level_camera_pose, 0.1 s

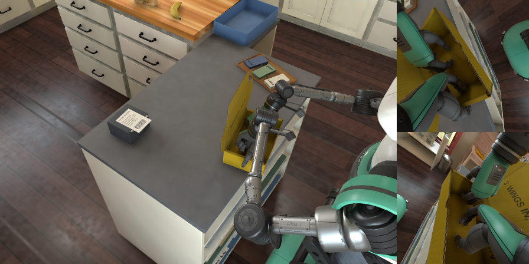R 225 994 815, -5 100 3, -76 -2 -65, 31, tips 16 26 123, 23 70 125, 6 74 126, -10 40 66, -22 39 59. L 161 968 690, -38 79 -48, -14 -56 -81, 36, tips 16 -24 124, 24 -74 125, 7 -77 125, -10 -40 62, -21 -40 57. Base. Camera 1871, 0 76 65, 100 0 0
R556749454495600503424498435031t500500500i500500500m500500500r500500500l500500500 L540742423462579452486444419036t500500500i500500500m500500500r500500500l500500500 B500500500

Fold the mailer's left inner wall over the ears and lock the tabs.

R557752455496600504424500435046t498485502i500502501l501500500 L539743422461578452485443419021t500498500i500502500m500503500r500501501
